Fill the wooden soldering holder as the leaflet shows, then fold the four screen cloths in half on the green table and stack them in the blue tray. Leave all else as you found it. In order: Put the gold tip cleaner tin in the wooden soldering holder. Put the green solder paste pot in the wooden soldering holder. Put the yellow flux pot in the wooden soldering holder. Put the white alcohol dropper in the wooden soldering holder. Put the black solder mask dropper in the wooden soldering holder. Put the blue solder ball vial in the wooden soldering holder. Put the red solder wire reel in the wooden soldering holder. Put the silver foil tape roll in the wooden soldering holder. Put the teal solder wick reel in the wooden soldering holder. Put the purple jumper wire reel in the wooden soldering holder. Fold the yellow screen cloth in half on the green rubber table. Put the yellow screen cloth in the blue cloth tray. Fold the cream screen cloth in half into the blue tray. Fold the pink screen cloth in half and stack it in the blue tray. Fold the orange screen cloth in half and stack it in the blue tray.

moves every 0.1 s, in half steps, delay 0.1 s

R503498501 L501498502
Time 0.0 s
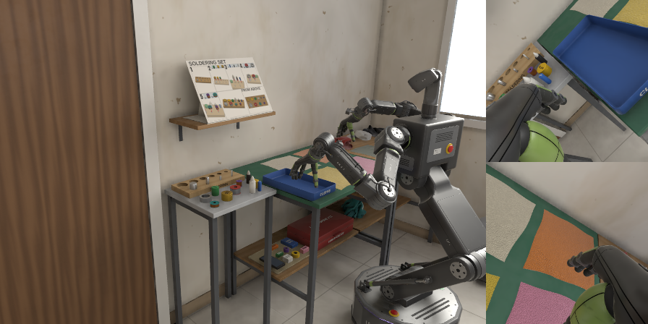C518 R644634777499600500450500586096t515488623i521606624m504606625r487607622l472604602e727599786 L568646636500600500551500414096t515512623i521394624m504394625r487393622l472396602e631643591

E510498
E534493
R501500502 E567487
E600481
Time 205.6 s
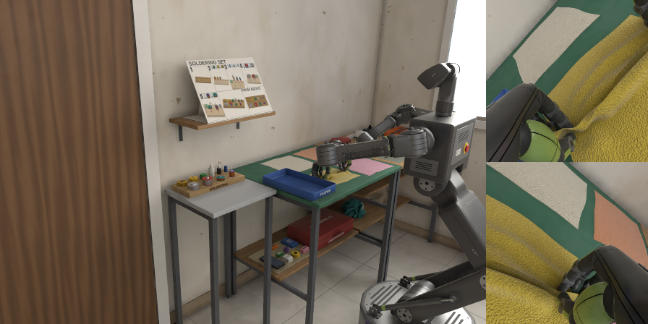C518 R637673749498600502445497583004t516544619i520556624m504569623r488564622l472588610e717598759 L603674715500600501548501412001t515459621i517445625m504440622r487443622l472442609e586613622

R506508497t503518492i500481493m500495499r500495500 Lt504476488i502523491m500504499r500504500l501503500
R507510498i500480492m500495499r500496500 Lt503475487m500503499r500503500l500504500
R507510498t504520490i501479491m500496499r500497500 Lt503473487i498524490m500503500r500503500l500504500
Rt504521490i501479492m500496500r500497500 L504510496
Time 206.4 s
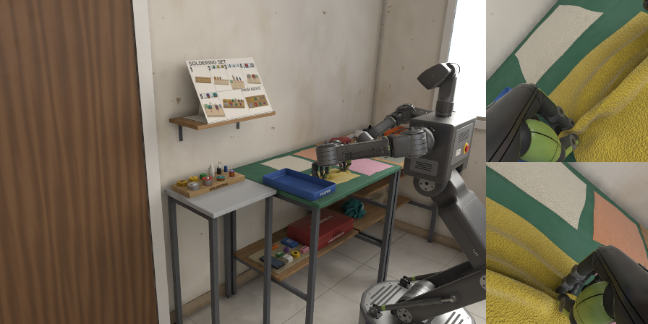C518 R637672749498600502445497583000t516543621i521553626m504561622r488555622l472588610e717598759 L602674714499600501548501413000t516460623i521448626m504446623r487451622l472449610e586613622

Rt504524488i498477490 Lm500503499
R504508496t504525487i498477489m500497499r500499500 Lt503468484l500501500
Ri498476489r500498500
Rt504526487 Lr500501500
Rm500497499 Lt503468483m501503498
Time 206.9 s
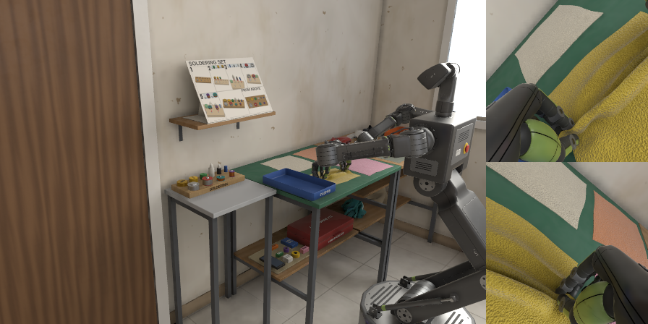C518 R637672749498600502445497583000t515543621i521553626m504560623r488552622l472588610e717598759 L602674714499600501548501413000t516460623i521447626m504446623r487453622l472451610e586613622

Ri498475488r500499500
Rt504527486m500496499 Lm500504498
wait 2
Rr500499500l501501500 L506508497
R503506497
hold
R503508497 L506510497
Rl500499500
hold
L506508497
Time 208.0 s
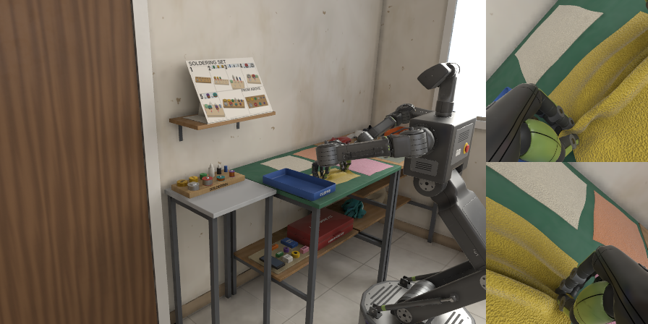C518 R637672749498600502445497583000t515543622i521553626m504560623r488551622l472587609e717598759 L602674714499600501548501413000t516460623i521447626m504447623r487453622l472451609e586613622

Rl500499500
hold
Rl500499500
Rl500499500
R501498499500500500500
hold
R504500498
R504494498499500499500i497475488m500497499l500499500
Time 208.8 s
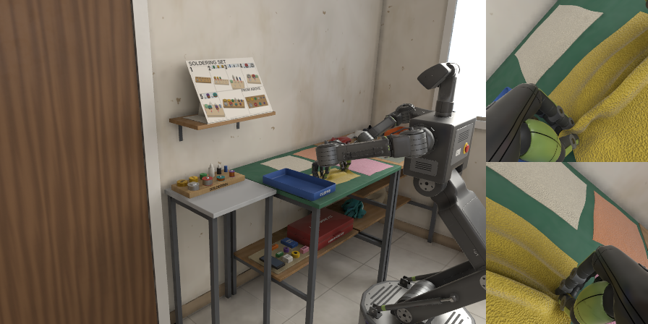C518 R637672749498600502445497583000t514545621i521552626m504559623r488551622l472585610e717597759 L602674714500600501548501413000t516460623i521447626m504447623r487453622l472451609e586612622

R504486498
R503480500r500499500
R503480500t507524487m501495498
R501480501
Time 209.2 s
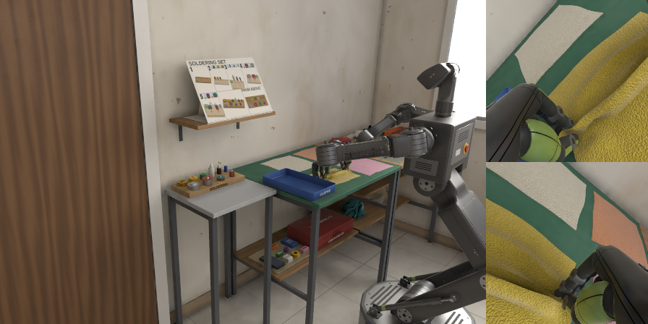C518 R637669749499600501445498583000t511548620i522549625m504560623r488550622l472584610e718596760 L602674714500600501548501413000t516460623i521447626m504447622r487453622l472451609e586612622

R501480501
R501482501
R503486500
R503492500
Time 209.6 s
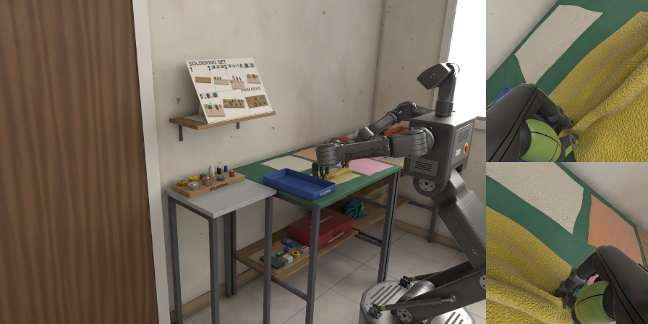C518 R637666749499600501445498583000t511548620i522550625m504560623r488550622l472584610e718594760 L602674714500600501548501413000t516460623i521447626m504447622r487453622l472451609e586612622

hold
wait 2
L503498500500500500500
hold
hold
